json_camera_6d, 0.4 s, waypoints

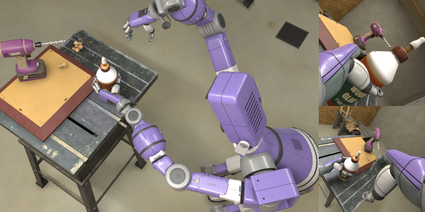R -72 -253 1419, -2 49 87, -99 -13 5, 61, tips 15 9 124, 21 84 125, 4 84 125, -12 85 122. L -214 -123 1576, -9 -88 47, 100 -7 5, 67, tips 16 -2 125, 20 -85 125, 3 -84 126, -13 -85 122. Camera 2325, 2 -49 -87
{"right": {"position": [-0.072, -0.253, 1.419], "rotation": [-0.136, 0.862, -0.489, -0.990, -0.129, 0.050], "gripper": 0.061, "thumb": [0.015, 0.009, 0.124], "index": [0.021, 0.084, 0.125], "middle": [0.004, 0.084, 0.125], "ring": [-0.012, 0.085, 0.122]}, "left": {"position": [-0.214, -0.123, 1.576], "rotation": [0.010, -0.475, -0.880, 0.996, -0.072, 0.051], "gripper": 0.067, "thumb": [0.016, -0.002, 0.125], "index": [0.020, -0.085, 0.125], "middle": [0.003, -0.084, 0.126], "ring": [-0.013, -0.085, 0.122]}}

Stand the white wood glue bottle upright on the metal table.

{"right": {"position": [-0.072, -0.252, 1.419], "rotation": [-0.138, 0.862, -0.488, -0.990, -0.129, 0.052], "gripper": 0.061, "thumb": [0.014, 0.009, 0.124], "index": [0.021, 0.085, 0.125], "middle": [0.004, 0.085, 0.126], "ring": [-0.012, 0.085, 0.122]}, "left": {"position": [-0.214, -0.120, 1.585], "rotation": [0.009, -0.478, -0.878, 0.996, -0.077, 0.052], "gripper": 0.052, "thumb": [0.017, -0.043, 0.122], "index": [0.020, -0.057, 0.120], "middle": [0.004, -0.069, 0.122], "ring": [-0.012, -0.078, 0.122]}}
